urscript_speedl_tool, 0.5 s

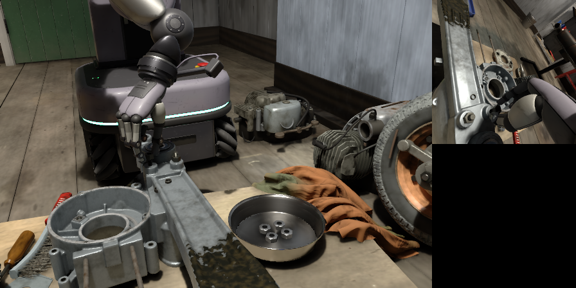R -117 246 553, 1 100 0, -57 0 -82, 9, tips 13 24 104, 13 55 106, 5 36 61, -8 34 55. Camera 465, -1 39 92, 100 4 0

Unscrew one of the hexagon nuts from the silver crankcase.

speedl(in_tool([-0.002, -0.002, 0.000, 0.00, 0.01, 0.86]), a=5)
rq_move(228)
set_thumb([0.000, 0.000, 0.000])
set_index([0.000, 0.000, 0.000])
set_middle([0.000, 0.000, 0.000])
set_ring([0.000, 0.000, 0.000])
